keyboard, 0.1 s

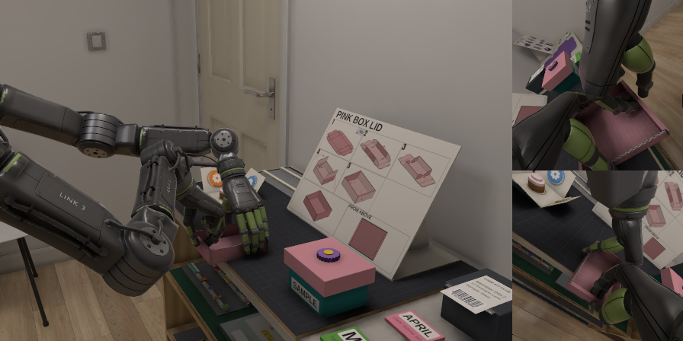R -121 516 1043, -9 99 -4, 89 10 45, 8, tips 15 36 123, 23 60 125, 6 59 123, -10 42 56, -22 42 51. L -42 530 1084, 0 100 -1, -44 1 90, 96, tips 15 19 120, 21 -108 123, 4 -106 125, -12 -106 121, -28 -105 102. Base. Camera 1362, 0 32 95, 100 0 0

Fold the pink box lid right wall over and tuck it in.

R> a3 r3 s1 i1 l1 thumb 0 -2 0 little -1 0 1
